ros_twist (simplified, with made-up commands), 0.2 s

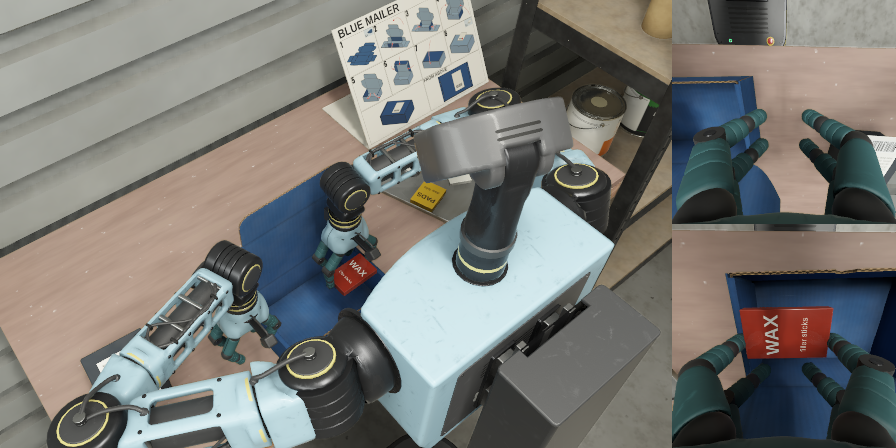R 376 -48 113, 0 -1 -100, -2 100 -1, 79, tips 19 -45 131, 19 50 131, -19 29 131, -19 -23 129. L 330 206 147, 1 0 -100, -1 100 0, 36, tips 19 26 131, 19 -26 131, -19 -26 131, -19 26 131. Base. Camera -225 449 1193, 49 -39 -78, -62 -79 0

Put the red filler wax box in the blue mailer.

right_twist: {linear: {x: 0.000, y: 0.225, z: -0.011}, angular: {x: 0.00, y: 0.00, z: 0.05}}
right_gripper: {position: 0.064}
right_thumb: {thumb_x: 0.000, thumb_y: 0.000, thumb_z: 0.000}
right_index: {index_x: 0.000, index_y: 0.000, index_z: 0.000}
right_middle: {middle_x: 0.000, middle_y: 0.000, middle_z: 0.000}
right_ring: {ring_x: 0.000, ring_y: 0.000, ring_z: 0.000}
left_twist: {linear: {x: 0.000, y: 0.000, z: 0.000}, angular: {x: 0.00, y: 0.00, z: 0.00}}
left_gripper: {position: 0.036}
left_thumb: {thumb_x: 0.000, thumb_y: 0.000, thumb_z: 0.000}
left_index: {index_x: 0.000, index_y: 0.000, index_z: 0.000}
left_middle: {middle_x: 0.000, middle_y: 0.000, middle_z: 0.000}
left_ring: {ring_x: 0.000, ring_y: 0.000, ring_z: 0.000}
cmd_vel: {linear: {x: 0.000, y: 0.000}, angular: {z: 0.00}}
